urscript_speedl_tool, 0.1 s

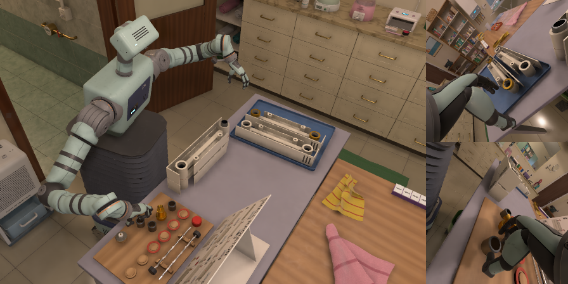R -222 1095 717, 0 100 0, 83 0 55, 28, tips 13 11 91, 13 67 91, 5 37 62. L 152 954 1396, 0 100 0, -85 0 52, 66, tips 13 0 104, 18 -79 105, 3 -78 106. Base. Camera 1968, 3 69 72, 100 -4 0

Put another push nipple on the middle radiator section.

speedl(in_tool([-0.002, 0.002, 0.034, 0.00, 0.00, 0.00]), a=5) # right
rq_move(166) # right
set_thumb([0.000, 0.000, 0.000]) # right
set_index([0.000, 0.000, 0.000]) # right
set_middle([0.000, 0.000, 0.000]) # right
speedl(in_tool([0.000, 0.000, 0.000, 0.00, 0.00, 0.00]), a=5) # left
rq_move(47) # left
set_thumb([0.000, 0.000, 0.000]) # left
set_index([0.000, 0.000, 0.000]) # left
set_middle([0.000, 0.000, 0.000]) # left
set_base([0.000, 0.000, 0.00])
